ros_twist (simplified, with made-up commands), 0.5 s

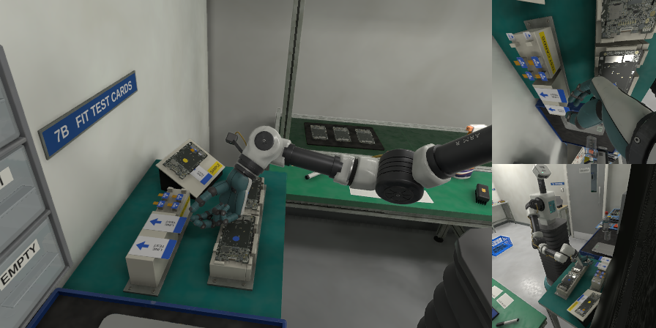R 605 -248 118, 70 70 -14, -10 -10 -99, 19, tips 15 30 124, 24 64 125, 6 64 125, -10 40 66, -21 39 60. Base. Camera 441 310 594, 9 -85 -51, -99 -13 4

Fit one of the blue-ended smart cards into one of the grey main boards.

twist: {linear: {x: 0.000, y: 0.001, z: -0.033}, angular: {x: 0.00, y: 0.00, z: 0.00}}
gripper: {position: 0.020}
thumb: {thumb_x: 0.000, thumb_y: 0.000, thumb_z: 0.000}
index: {index_x: 0.000, index_y: 0.000, index_z: 0.000}
middle: {middle_x: 0.000, middle_y: 0.000, middle_z: 0.000}
ring: {ring_x: 0.000, ring_y: 0.000, ring_z: 0.000}
little: {little_x: 0.000, little_y: 0.000, little_z: 0.000}
cmd_vel: {linear: {x: 0.000, y: 0.000}, angular: {z: 0.000}}
